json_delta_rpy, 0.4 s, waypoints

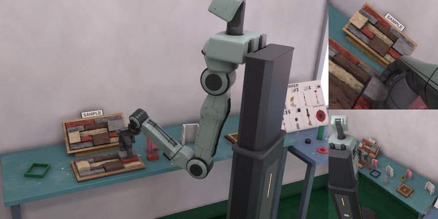R 545 25 857, 0 0 -100, 87 -49 0, 51, tips 19 18 149, 31 89 150, 8 89 150, -14 52 68. Base. Camera -587 1273 1802, 54 -74 -39, -80 -59 2

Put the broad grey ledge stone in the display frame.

{"arm": {"position": {"x": 0.1, "y": 0.0, "z": -2.1}, "rotation": {"roll": -0.2, "pitch": -0.2, "yaw": 0.0}, "grip": 0.48, "thumb": {"thumb_x": 0.0, "thumb_y": -1.0, "thumb_z": 0.0}, "index": {"index_x": 0.0, "index_y": 2.8, "index_z": 0.1}, "middle": {"middle_x": -0.6, "middle_y": 2.5, "middle_z": 0.3}, "ring": {"ring_x": 0.0, "ring_y": 0.1, "ring_z": 0.0}}}
